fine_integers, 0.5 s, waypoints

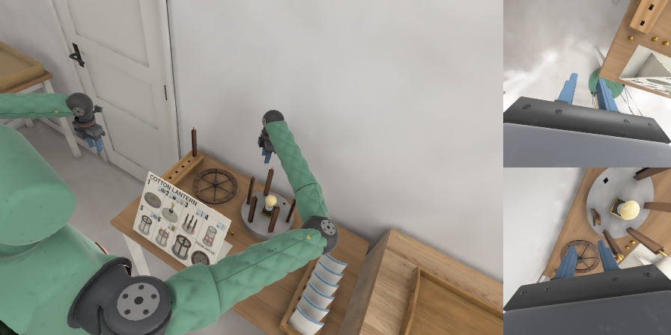R 903 -147 1053, 0 0 -100, -75 -66 0, 40. L 503 455 1082, 0 0 -100, 7 -100 0, 36. Base. Camera 2 -463 1981, 63 26 -73, 49 -86 11
90260,-14699,105321,28634,-12901,1,4003,50270,45526,108160,31394,1079,-17,3603,0,0,0

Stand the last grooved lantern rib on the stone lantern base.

91007,5105,106388,30568,-7212,25,4003,50336,45566,108125,31388,1075,-20,3603,1,-2,-8
